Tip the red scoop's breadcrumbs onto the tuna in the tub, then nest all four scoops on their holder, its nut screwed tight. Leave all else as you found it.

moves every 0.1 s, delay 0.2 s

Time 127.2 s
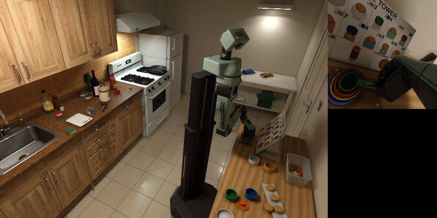C531 R697787607501600500558500419023t519534649i532575650m508578650r486552568e621738561

Rt501497500i500504500m500504500
Rt500492500i500511500m500507500r500498504
Ri499510500r500499506
Rt499497500i499505500r500499506
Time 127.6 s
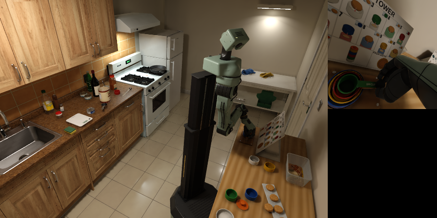C531 R697786607500600500556500417029t520532649i532578650m508581650r486552568e623738563

R500500500500498500500r500499506
R499500500500483500500r500499505
R499500500500465500500r500498505
R499500499501458500500r500499503
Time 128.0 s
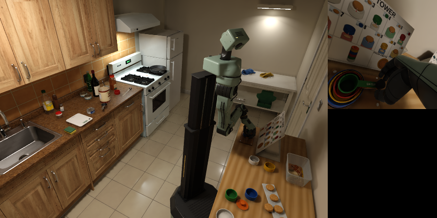C531 R697787607500600500560500420040t519527649i531586650m508585650r487550576e622738563

R499499499501458500500
R499499499501461499500
R500500500501465499500
R500500500501467499500
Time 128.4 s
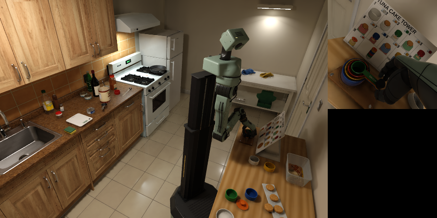C531 R697786607499600500595501470039t519527649i531585650m508585650r487548580e612741550

R500499500501469499500
R499499499501471499500
R499499499501472500500
R500500500501473500500
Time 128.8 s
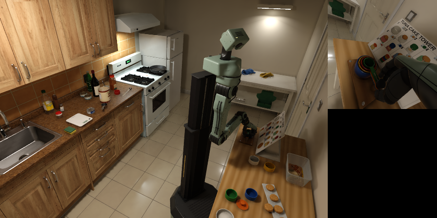C531 R697787607500600500598501518039t519527649i531585650m508585650r487548580e605742541

R501500500501473499500
R500500500500473500500
R500499499500473500500
R500499499501472500500
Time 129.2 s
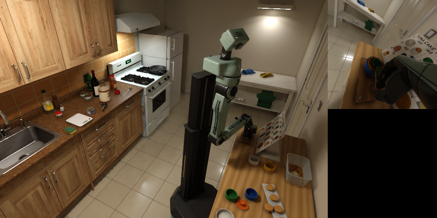C531 R697787607500600500582500557039t519527649i531585650m508585650r487548580e603742540

R500500499500471500500
R501500500500470500500
R501500500500468501500
R500500499500465501500
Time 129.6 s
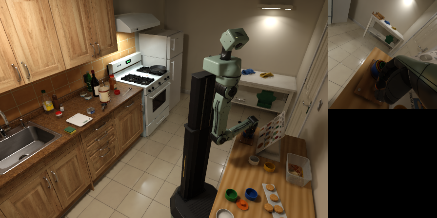C531 R697786607501600500550500587039t519527649i531585650m508585650r487548580e607742542

R500500499500463501500t500501500i500498499m500498499
R501500499499460501500t500504500i500494499m500494499
R501500499499457501500t500505500i500495500
R501500500499454501500m500495500
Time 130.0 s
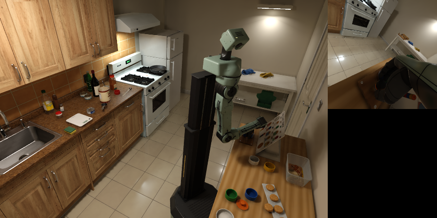C531 R697786607501600500498500600038t519527649i531584650m508584650r487548580e620740547

R501500500499453501500t500504500i500496500m500496500
R500499500500467501500t500504500i500495500m500496500
R499499500499486501500t500504500i500495500m500501500
Rt500499500i500496500
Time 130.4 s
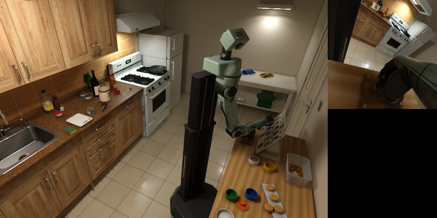C531 R697786607501600501436500577026t519533649i531578650m508578650r487548580e639735554

R499499499t500502500i500499500m500499500
Rt501509498i499498499m500495499r500500498
Rt501511497i499496498m500493498r500500496
R500500500500506500500t501512496i499495498m500493497
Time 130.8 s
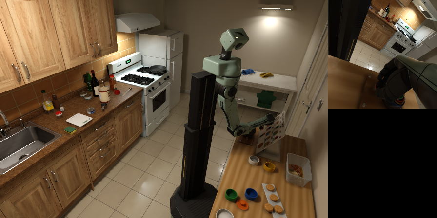C531 R697786606500600500431500572024t519533649i531575650m508579650r487548580e642733556

R500500500500524500500t500511497r500500496
R500500501500541500500i499495499m499493498r500500497
R499500500500546499500t500512497i499494499m499492498r500500497
R500500500500545499500t500515496i499493498r500501497
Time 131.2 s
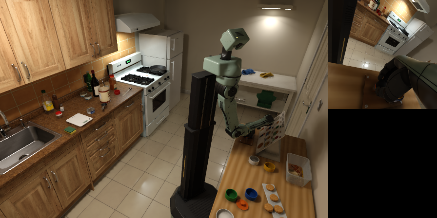C531 R697786606499600499451500587022t520535648i531574649m509578649r487548575e638735554

R500500501500542499500t501516496m500490497r500501497
R500500500501539499500i499492498r500501497
R500500500501536499500i499493498r500501497
R500500500500533499500
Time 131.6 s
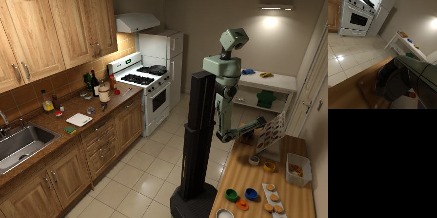C531 R697786607499600499516501599021t519535648i531574649m508577650r487549571e620740547

R500500500500531500500
R500500500500530500500m499490496r500502499
R500501499499528499500
R500500499499527499500
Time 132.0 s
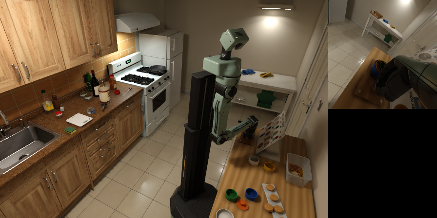C531 R697786607499600500562500578021t520536648i531574650m509577650r487550568e607742542

R500500499500527500500
R500500499500527500500
R500500499500527500500
R500500499500527500500
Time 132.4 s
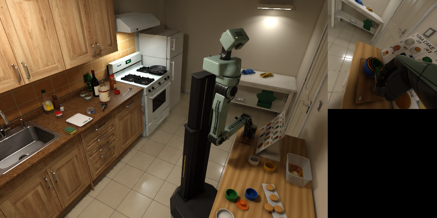C531 R697786607500600500589500546021t520536648i531574650m508577650r486552568e603742540

R500500499499528500500
R500501499499530501500
R500500499499532501500
R500500499499534500500
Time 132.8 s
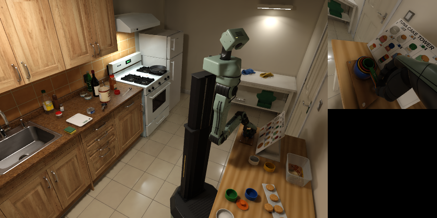C531 R697786607500600500600500505021t520536648i531574650m508577650r486552568e605742541

R500501499500537500500
R500500499500539501500t499511497i499495498m500493497
R500500499499542501500t500503499i500499499m500498499
R500500499499541501500t500499500i500501500m500501500
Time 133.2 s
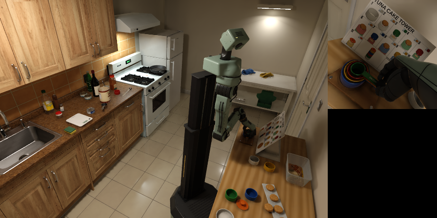C531 R697787607501600501588500452021t521536648i531574650m508577650r486552568e612741550

R499500499499525501500
R499500499499508501500i500501500m500501500
R499499499500501500500t500499500i500501500m500501500
Rt500497500i500503500m500503500
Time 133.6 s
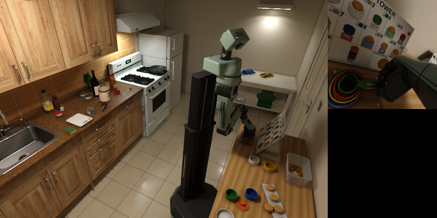C531 R697787607500600500557500417024t520534649i531576650m508579650r486552568e622738563

Rt499493500i499509500m500506500r500498504
Rt499493500i499510500r500499506
Rt499496500i500506500r500499506
Ri500501500r500499506
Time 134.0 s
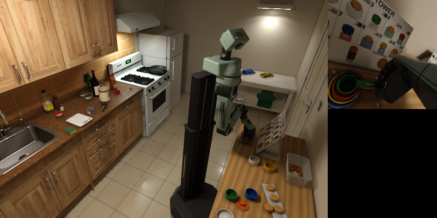C531 R697786607500600500556500417035t520529649i531582650m508583650r487551570e622738563

R500500500500487500500t500501500r500498505
R500500500500468501500r500498505
R499500500500459500500
R498499499501459499500
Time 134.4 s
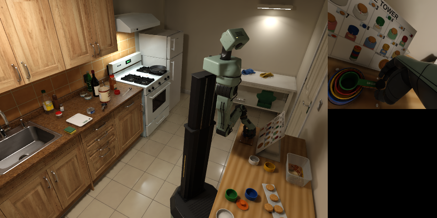C531 R697787607500600500568500427039t519527649i531585650m508585650r487549577e621738562

R499499499501461499500
R500500500501463500500
R500500500501467500500
R500499500501470499500
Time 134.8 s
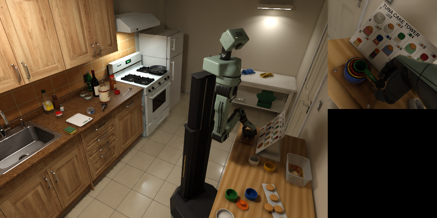C531 R697787607499600499598501479039t520527649i531585650m508585650r487548580e610741548

R500499500501471499500
R499499499501472499500
R500499499501472499500
R500500500501472500500
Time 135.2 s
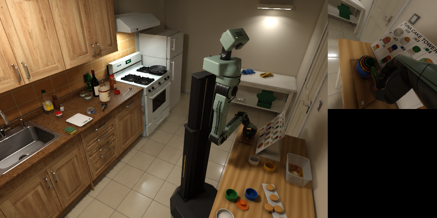C531 R697786607499600499597501525039t520527649i531585650m508585650r487548580e604742541

R500500500501473500500
R501500500501473500500
R500500499500473500500
R500499499500473500500
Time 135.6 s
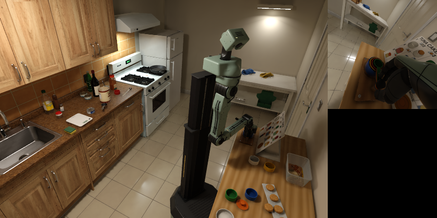C531 R697787607500600500578500563039t520527649i531585650m508585650r487548580e603742540

R500500499500471500500
R501500500500469501500
R501500500500467501500
R500500499500465501500t500502500i500499500m500497500
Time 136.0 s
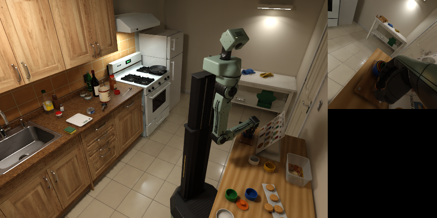C531 R697787607501600500543500590039t520527649i531585650m508585650r487548580e608742543

R500500499500462501500t500505500i500496500m500495500
R501500499500459500500m500495500
R501500500499456500500t500504500i500496500m500494500
R501500500499454501500t500504500i500496500m500495500
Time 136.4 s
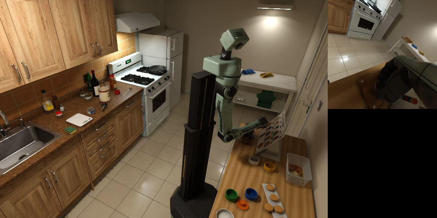C531 R697786607501600501489499599033t520530649i531583650m508581650r487548580e622740547

R500499500499462501500t500504500i500496500m500494500
R500499500499480501500t500504500i500496500m500500499
Rt499499500i500496500m500501499
Ri500496500
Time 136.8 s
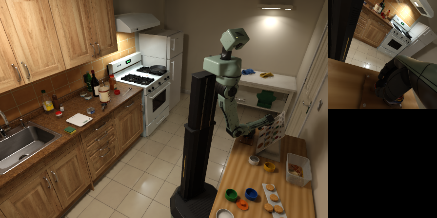C531 R697786607501600501435500576025t520534649i531578650m508577651r487548580e640735554

Rt501512497i499496499m500492498r500500499
Rt502525493i498491497m499487496r500500496
hold
Rt502526492i499490497m499486495r500500496
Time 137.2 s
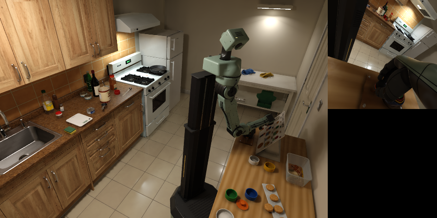C531 R697786606500600500434500575022t520535649i531575650m508577650r487548579e641734555

Rt502529490i499488496m499485494r500500497
Rt503532488i498487495m499483493r500500497
Rt502526491i498490496m500486494r500501497
Rt502528489i498490496m500484493r500501497
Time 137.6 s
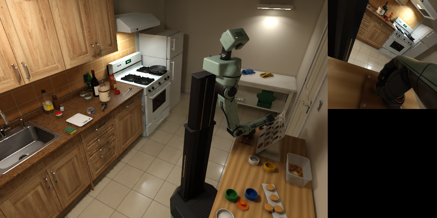C531 R697786606500600500434500575020t520536649i531574649m507577650r487548574e641734555

R501500501500501500500t503533487i498487495m500482492r500501497
R501500501500510500500t503534486i498486495m499481492r500501497
R500500501500520500500
R500500500500524500500t502534486i497486495r500501498
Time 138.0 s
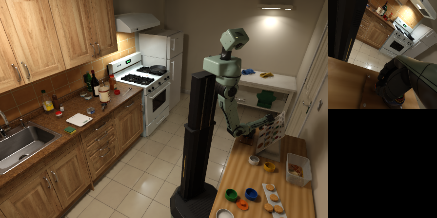C531 R697786606500600500436500577020t520537648i531574649m509577650r487550570e641734555

R500500500500525500500
R500500501500526500500t501528490i497489496m499483493r500502499
R500500501500526500500t501523492i498491497m499486494
R501500500500525499500t501526491m499485494
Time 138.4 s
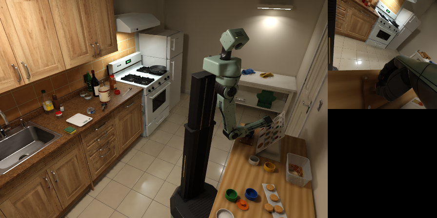C531 R697786606499600500467500594020t520537648i531574649m508577650r487551568e633737551

R501500500500524499500t501524492m500486494
R501500500500518500500t501525491m500484493
R501500500500512500500t502529489i498488496m500483492
R501500500500509499500t503532487i498487495m499480491
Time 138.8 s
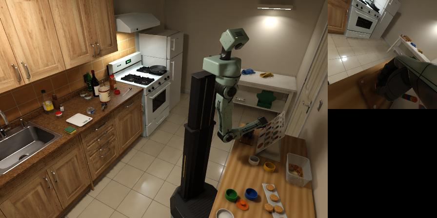C531 R697786607500600500504500600020t519536648i531574649m508577650r487552567e622740547

R501500500500508499500t504534486i497486495
R501500500500508500500
R502500500500509500500
R502500500500515500500
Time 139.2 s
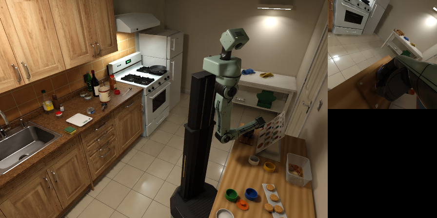C531 R697787607500600500517500599020t518537648i531573649m509577650r487552567e617741546

R502500500500521500500
R502500500499518500500
R502500500499512499500
R501500500501495500500 B500500500
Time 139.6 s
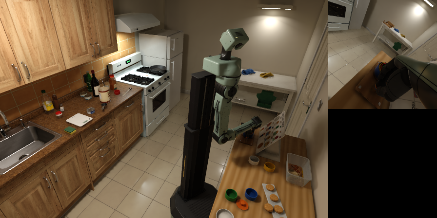C531 R696787607499600500540500592020t517537648i531573649m509578650r487552567e612741544

R501500499
hold
R501500500499500500500
Rt506534487i498488496m498479491
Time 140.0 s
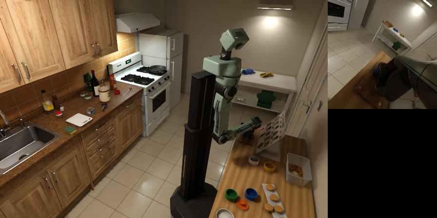C531 R696787607499600501538499592020t518536648i530573649m509577650r487552567e611741544

R501500499499503500500
R502500499499509499500
R502501499499513499500
R502501499499514499500
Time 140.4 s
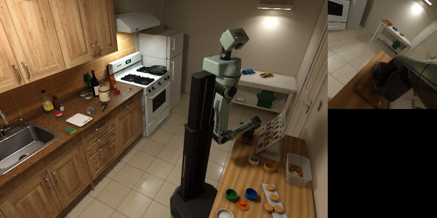C531 R697787607499600500542500591019t518537648i531574649m508577650r487552567e611741544

R502501499499512500500
R502501499500506500500
hold
Rt509534486i497487495
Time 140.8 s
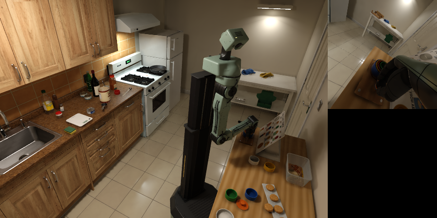C531 R696787607500600499557501582019t517537648i531573649m507577650r487552567e607742542

hold
R502500499500505500500
R502500499500516500500
R502500499500523499500
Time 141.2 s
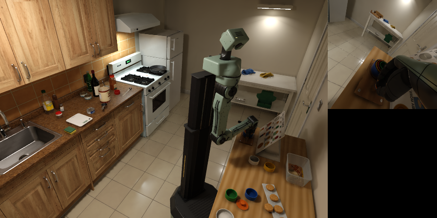C531 R697787607500600500558500581019t517537648i531574649m507576650r487552567e607742542

R502500499500525499500
R502500499499526499500
R502500499499526499500
R502500498500526500500
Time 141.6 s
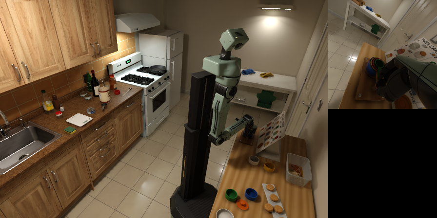C531 R696787607500600500581500558019t516538648i531574649m507577650r487552567e603742540

R503500498500527500500t512533487m499479489
R503500498499527499500
R502500497499527499500
R502499496499523500500
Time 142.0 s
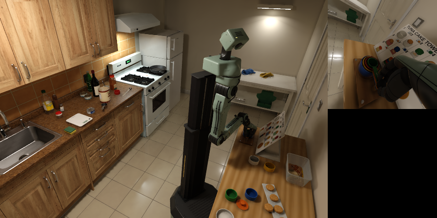C531 R697787608500600500597500524018t514538647i531573649m507577650r487552567e603742540

R502499496499517500500t515533487
R500500499500496500500
R500500498t518534487
hold
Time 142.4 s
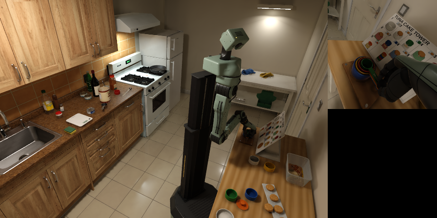C531 R697787608500600500600500499017t512538647i531571648m506577650r487552567e606742543

hold
hold
R501499497499507500500
R502499495499513500500
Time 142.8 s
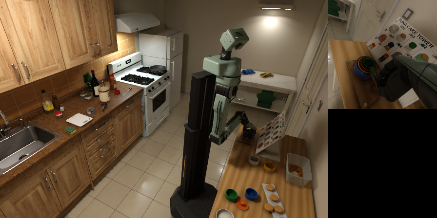C531 R697787608500600501600500507018t514538648i531572648m506577650r487552567e605742542

R502499495499516500500
R501499494498516500500t504533486m501481492
R500498493499510500500t495529487i498489496m501480492
R497498493499504500500t491515493
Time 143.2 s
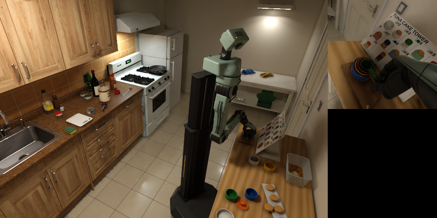C531 R697787609500600501600500490002t533550645i530568647m506576649r487552567e607742544

Rt491515493
Rt491517493i498488496m500482492
Rt493515493
Rt491502499i500498499m500492495r500498503
